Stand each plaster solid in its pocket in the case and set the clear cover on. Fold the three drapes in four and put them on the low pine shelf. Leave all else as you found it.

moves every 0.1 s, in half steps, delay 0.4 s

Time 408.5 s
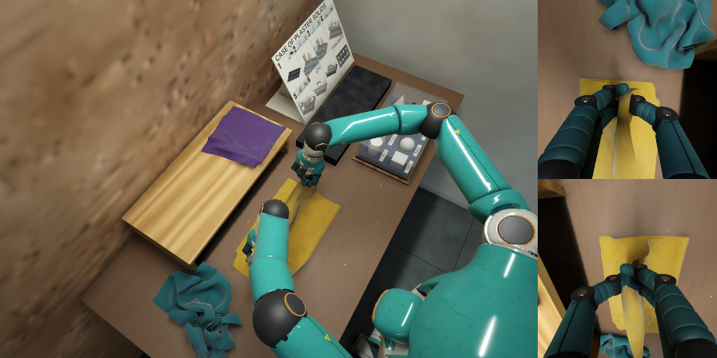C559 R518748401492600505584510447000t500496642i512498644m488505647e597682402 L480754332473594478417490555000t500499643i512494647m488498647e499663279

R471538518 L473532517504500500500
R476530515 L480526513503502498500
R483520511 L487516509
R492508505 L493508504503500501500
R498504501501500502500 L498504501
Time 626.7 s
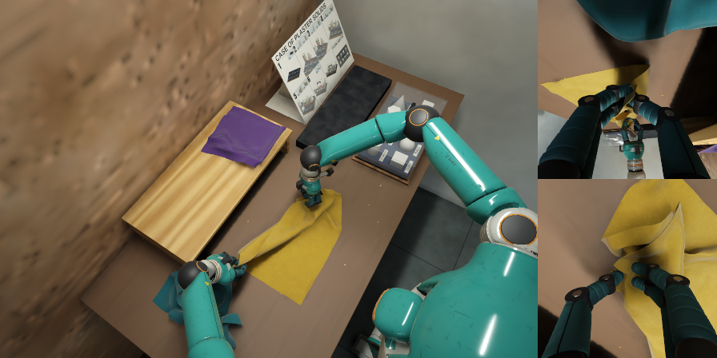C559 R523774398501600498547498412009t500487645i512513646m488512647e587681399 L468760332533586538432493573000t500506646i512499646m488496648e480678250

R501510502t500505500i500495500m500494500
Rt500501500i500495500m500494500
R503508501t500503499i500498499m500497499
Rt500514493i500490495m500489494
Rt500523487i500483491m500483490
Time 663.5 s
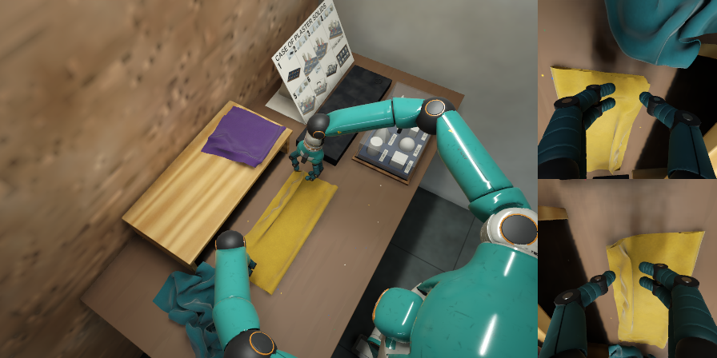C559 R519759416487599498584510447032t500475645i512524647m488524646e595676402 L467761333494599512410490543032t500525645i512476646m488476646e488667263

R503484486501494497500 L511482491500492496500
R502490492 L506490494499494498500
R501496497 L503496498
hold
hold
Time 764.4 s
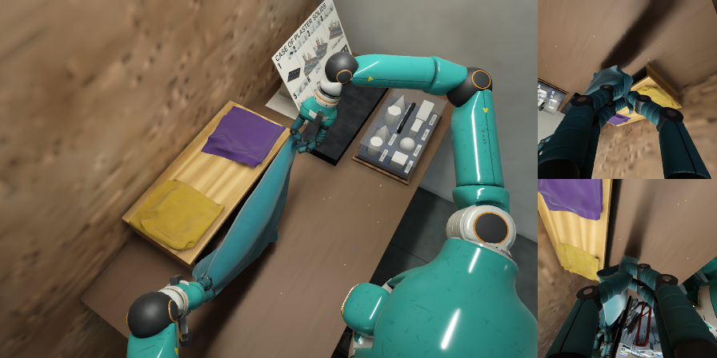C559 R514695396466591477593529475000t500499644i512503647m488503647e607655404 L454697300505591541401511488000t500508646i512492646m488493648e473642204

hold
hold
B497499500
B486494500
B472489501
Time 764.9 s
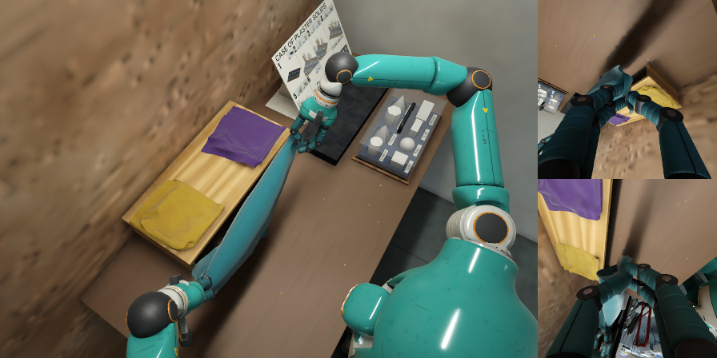C559 R514695396466591478593529475000t500499644i512503647m488503647e607655404 L454697300505591541401511488000t500508646i512492646m488493648e473642204

B463486501
B463486501
B473490500
hold
hold
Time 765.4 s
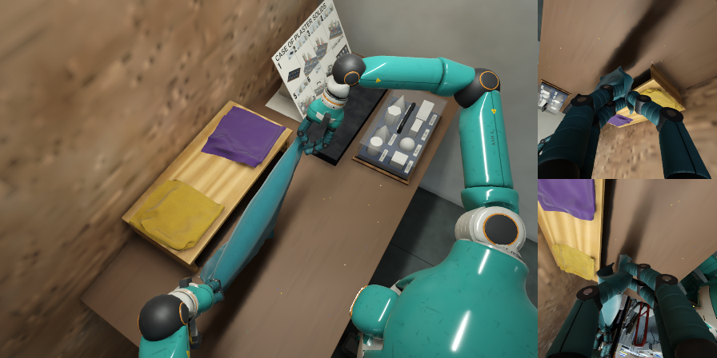C559 R521696394466591477593528476000t500499644i512503647m488503647e612655403 L462697299506591540401512488000t500508646i512492646m488493648e479642203

hold
hold
hold
hold
L498502501
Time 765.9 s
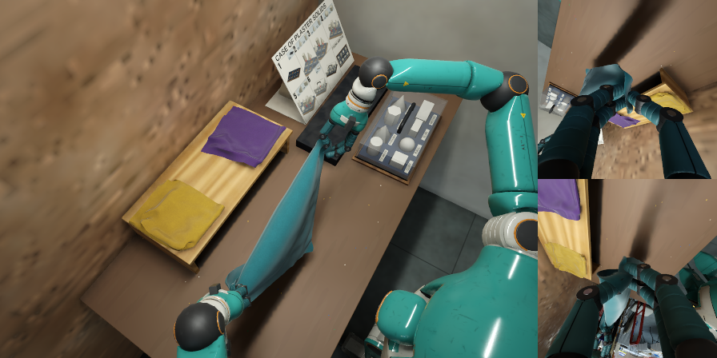C559 R531696392466591477593528476000t500499644i512503647m488503647e625655400 L472697296506591540401511488000t500508646i512492646m488493648e491642201

hold
hold
hold
hold
hold
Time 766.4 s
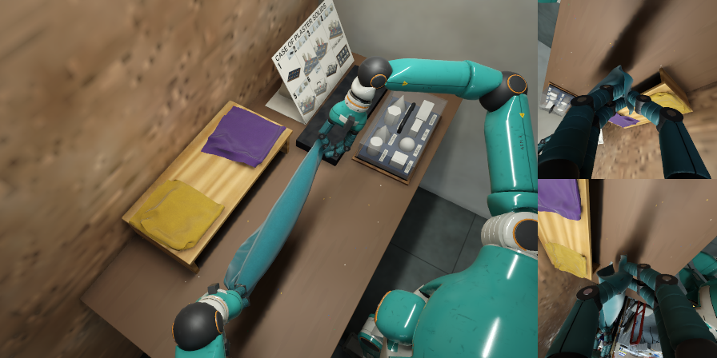C559 R531695392466591478593529476000t500499644i512503647m488503647e624655400 L472697296505591541401511488000t500508646i512492646m488493648e491642201

hold
hold
hold
hold
hold
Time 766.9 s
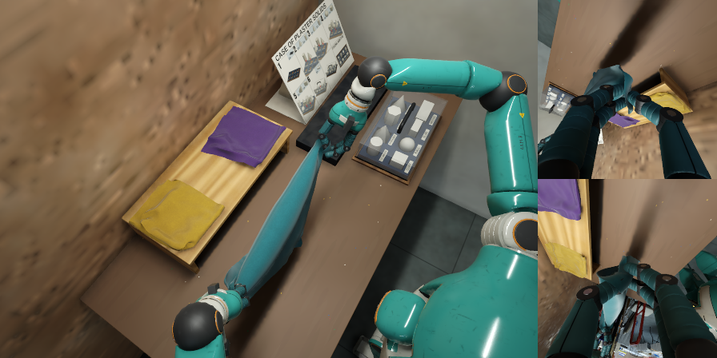C559 R531695392466591478593529476000t500499644i512503647m488503647e624655400 L472697296505591541401511488000t500508646i512492646m488493648e491642201

hold
hold
hold
hold
hold
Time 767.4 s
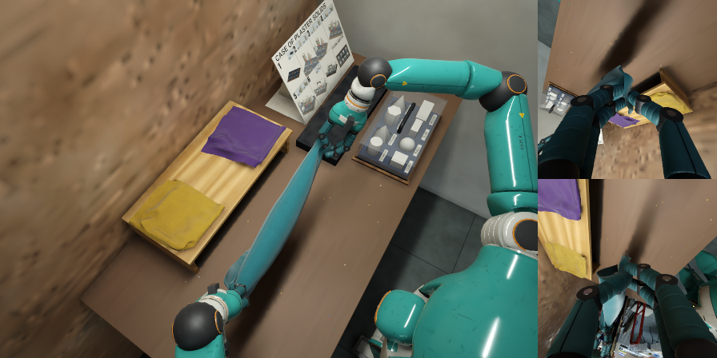C559 R531695392466591478593529476000t500499644i512503647m488503647e624655400 L472697296505591541401511488000t500508646i512492646m488493648e491642201

hold
hold
hold
hold
hold
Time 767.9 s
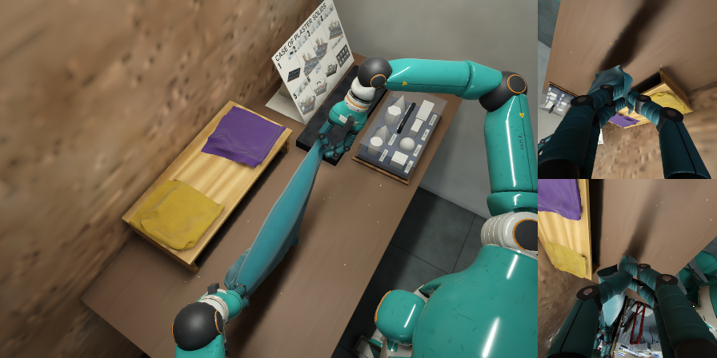C559 R531695392466591478593529476000t500499644i512503647m488503647e624655400 L472697296505591541401511488000t500508646i512492646m488493648e491642201

hold
hold
hold
hold
hold
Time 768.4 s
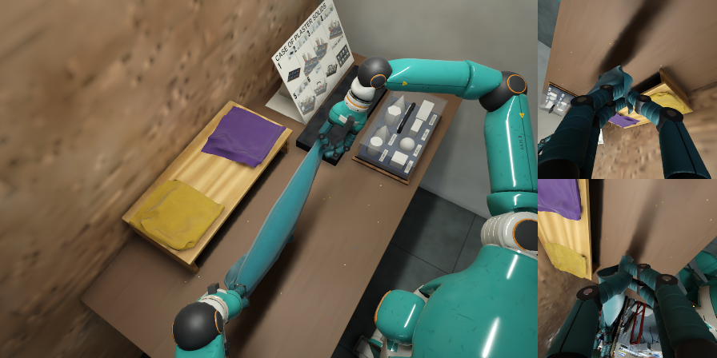C559 R531695392466591478593529476000t500499644i512503647m488503647e624655400 L472697296505591541401511488000t500508646i512492646m488493648e491642201

hold
hold
hold
hold
hold
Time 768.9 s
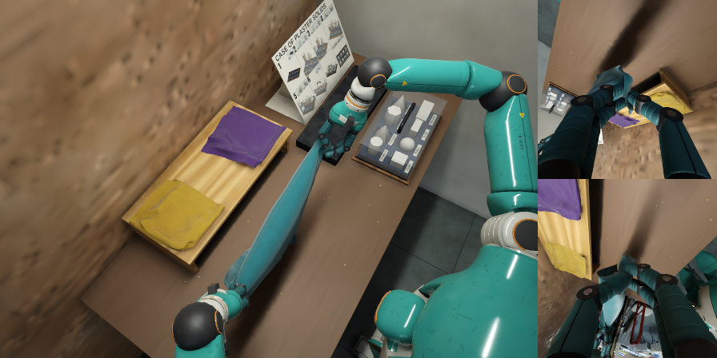C559 R531695392466591478593529476000t500499644i512503647m488503647e624655400 L472697296505591541401511488000t500508646i512492646m488493648e491642201

hold
hold
hold
hold
hold
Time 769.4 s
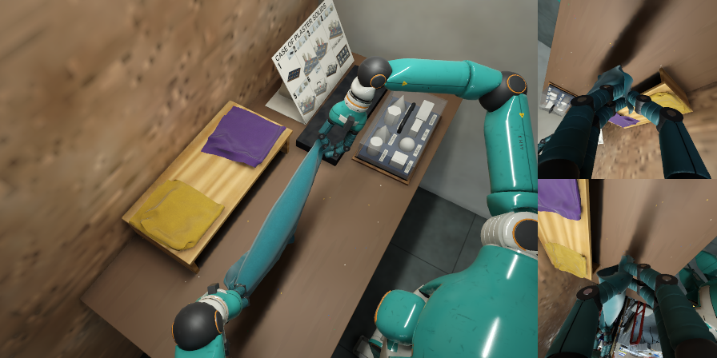C559 R531695392466591478593529476000t500499644i512503647m488503647e624655400 L472697296505591541401511488000t500508646i512492646m488493648e491642201

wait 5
R502502499 L502502499
R512506492499498498500 L512506492498500497500
R525508487498496494500 L523510483494498494500
R540512477497496492500 L537512472493498493500
R552518469496494490500 L548516464491498489500
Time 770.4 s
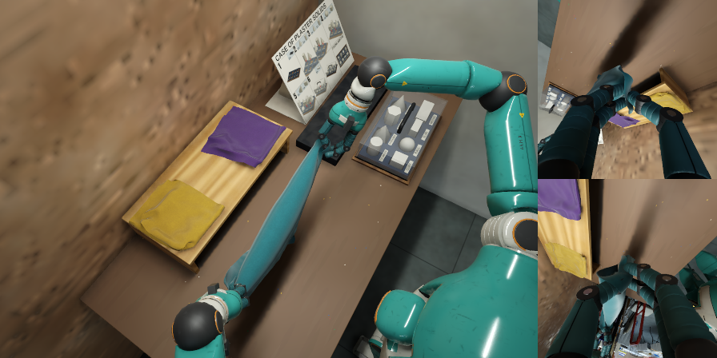C559 R531695392466591478593529476000t500499644i512503647m488503647e624655400 L472697296505591541401511488000t500508646i512492646m488493648e491642201

R557520466495492489500 L555520463490498488500
R558520468494492487500 L553520464490498488500
R556520469496492486500 L550520463490498488500
R553522468497490488500 L550524463490498488500
R547534470498486494500i500480489 L545534467491494489500
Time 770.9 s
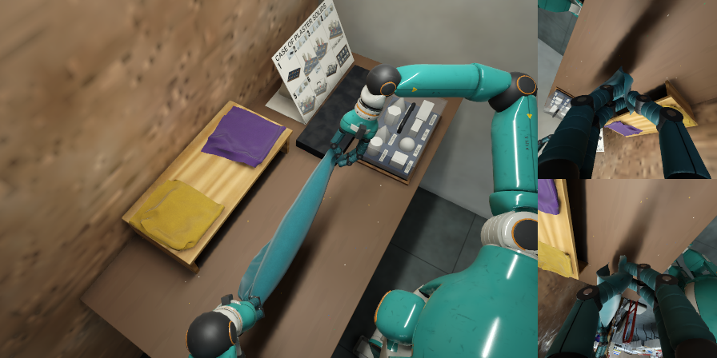C559 R541699386473593474595522479000t500499644i512503647m488503647e630655400 L482700290511593535403517485000t500508646i512492646m488493648e492642197

R539546475500482500500 L538546474494490490500
R523556488502480503500 L520556487496488493500e498508494
R502560499504480507500 L500562500498488497500e494504506
R480558513503486508500 L478558514500490500500e485512521
R465552523503490508500 L465552523501492502500e481512529
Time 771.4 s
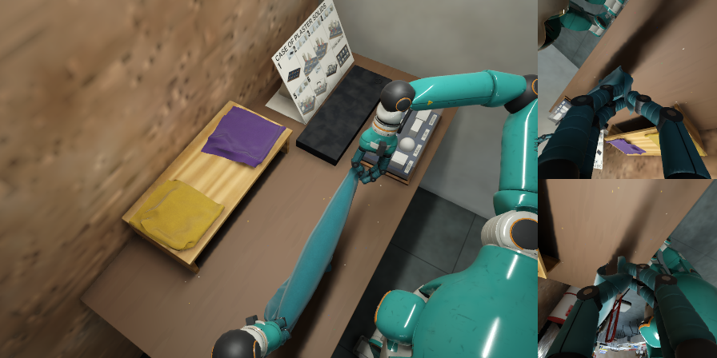C559 R556707377484594470599513489000t500499644i512502647m488503647e638656399 L495708280520594528406526479000t500508646i512492646m488493648e494644190

R458548527504492507500 L458548527501494502500e478514533
R458546527504494507500 L458546527501494502500t500484492i500510496m500515493
R457548525504494507500e463514509 L457546525501494502500t500485493i500509496
R457546525504494507500 L457546525502494503500
R458544527504494507500 L458546527502494503500m500514494
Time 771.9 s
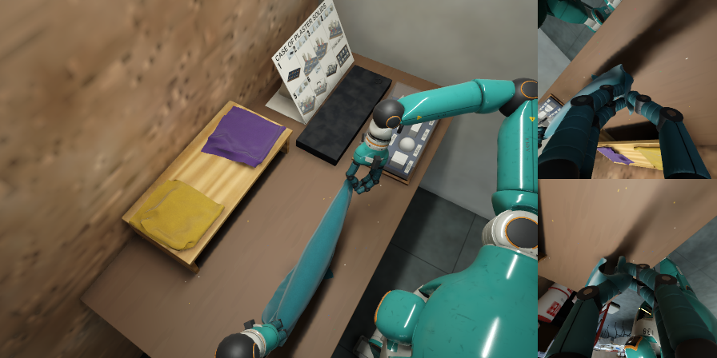C559 R552722379483594470598519504000t500499644i512502647m488503647e637660400 L492724282519594529409528470000t500508646i512492646m488493648e491647193

R458548527504492507500 L458546527502494503500t500484492i500510496m500515493
R456546528505492508500 L456546528502494503500t500486493i500509496
R455544526505492508500 L454546529502494503500
R455544526504492507500 L455544526501494502500m500514494
R454542529504494507500 L455542526502492503500t500483492i500511496m500516493
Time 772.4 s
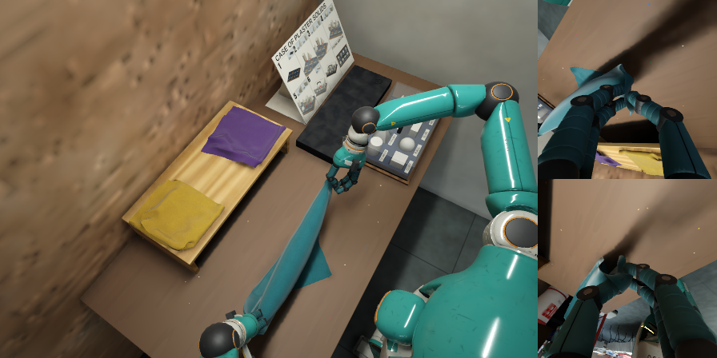C559 R540735387480594472596524511000t500499644i512502647m488503647e626665403 L480737290516594531410527465000t500508646i512492646m488493648e486652203

R454544529505494508500 L454542529502492503500t500486494i500509497m500514494
R455544526507492507500 L454544529502494503500t500484493i500510496m500515493
R456544528507490507500 L456544528501492502500t500486493i500509496m500514494
R454544529507488507500e455528493 L456544528503490501500
R456544528507488507500 L456544528503490501500
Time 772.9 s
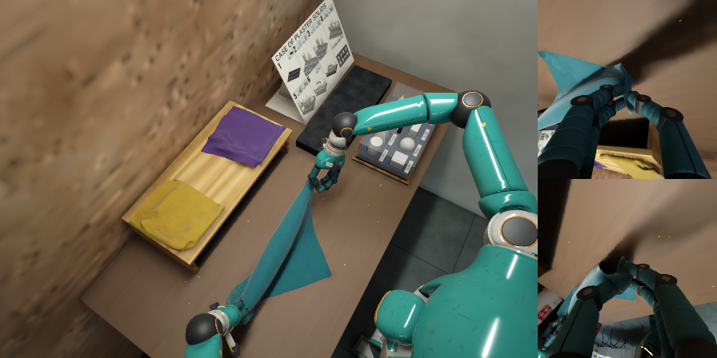C559 R528748395476594474594530519000t500499644i512502647m488503647e615673404 L468749297512594533412525460000t500508646i512492646m488493648e481660213

R457542525508486509500 L457542525503490501500
R466536521507488507500 L463534521501490502500
R475524516506492506500 L475524516501492502500
R487512509 L488512508
R497504502501498502500
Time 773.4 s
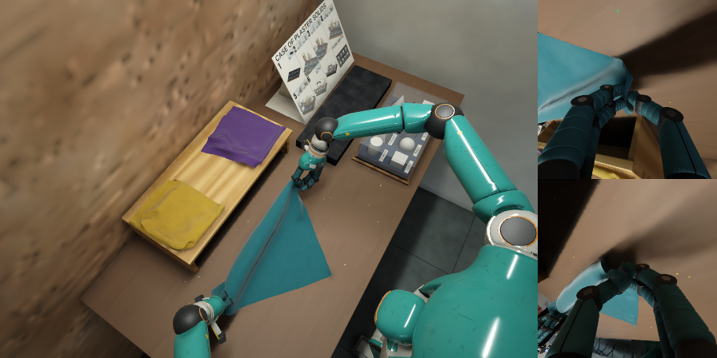C559 R516760402472593477589534532000t500499644i512502647m488503647e603682403 L455762305509593535415525454000t500508646i512492646m488493648e478671223

hold
hold
hold
hold
hold
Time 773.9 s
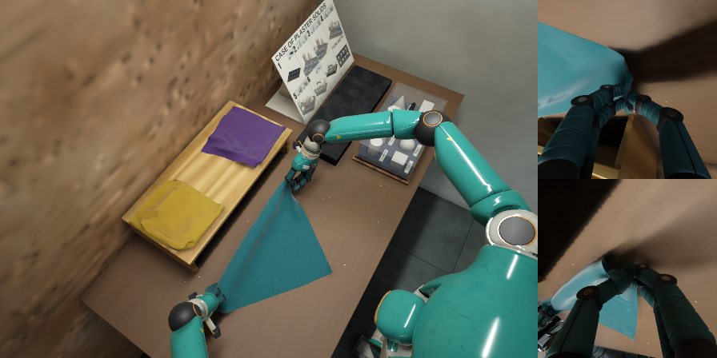C559 R511764405470593478585536538000t500499644i512502647m488504647e597687401 L451766308507593536417525450000t500508646i512492646m488493648e478676228

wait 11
Ri500481489
Rt500515490i500487492m500486492
Rt500495498i500506498m500504498
Rt500476501i500520500m500516499
Rt500476502i500526501m500523500
Rt500472502i500526501m500525501
Rt500487501i500513501m500514501
Ri500505500
Rm500501500
Rt500501500i500499500
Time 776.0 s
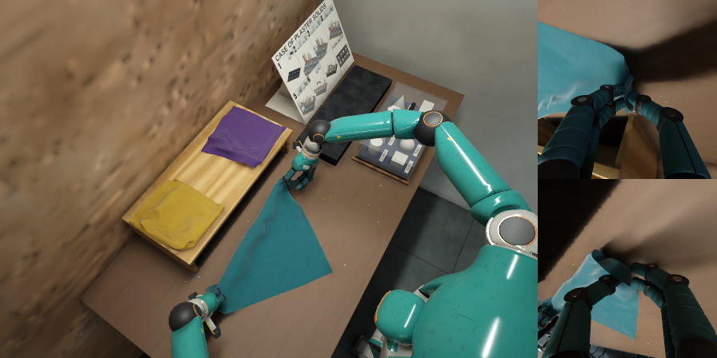C559 R511764405470593478585536538017t500482645i512517646m488516646e597687401 L451766308507593536417525450000t500508646i512492646m488493648e478676228

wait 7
R509498506500498500500
R521494518501496502500
R534484523506490501500
R542474521507484500500
R538466507511478498500
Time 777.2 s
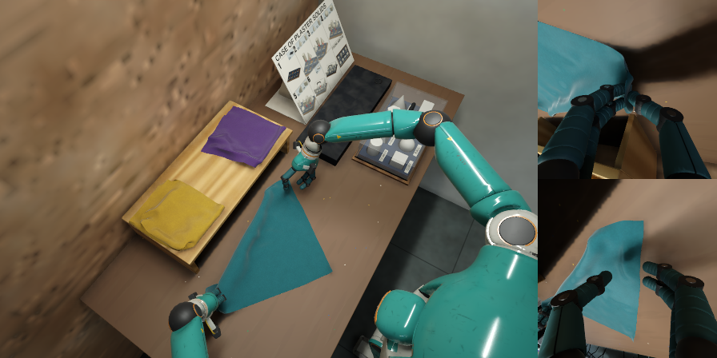C559 R511764405470593478585536538042t500470646i512529647m488529646e597687401 L451766308507593536417525450000t500508646i512492646m488493648e478676228

R530464491513474494500
R522464479513472494500
R519466474513470494500
R518470469513470494500
R516478461513470494500
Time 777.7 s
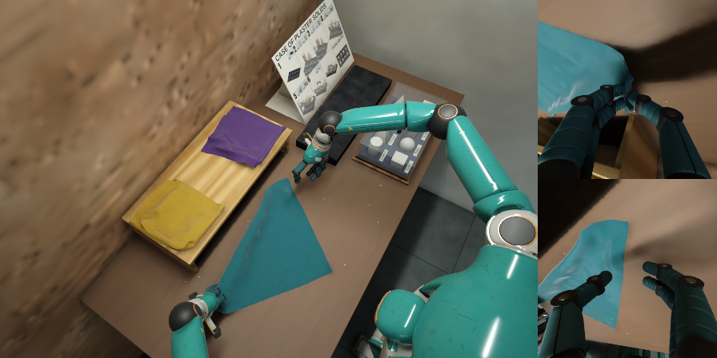C559 R521758409474595481579533552042t500470646i512529647m488529646e605683403 L451766308507593536417525451000t500508646i512492646m488493648e478676228

R512488452511468495500
R508496442507468496500
R505502437505468497500
R504506436506468498500e483490496
R504506436506468498500
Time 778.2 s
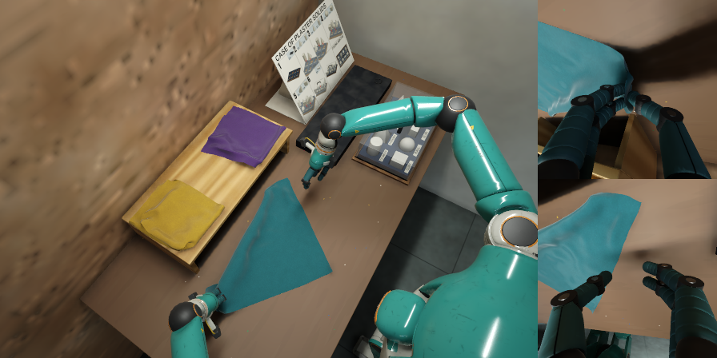C559 R526750400484598487562521576042t500470646i512529647m488529646e607676403 L451766308507593536417525450000t500508646i512492646m488493648e478676228

R503506434506468498500
R503508434506468498500
R504508436508468497500
R504508436507468496500
R504508436505468497500
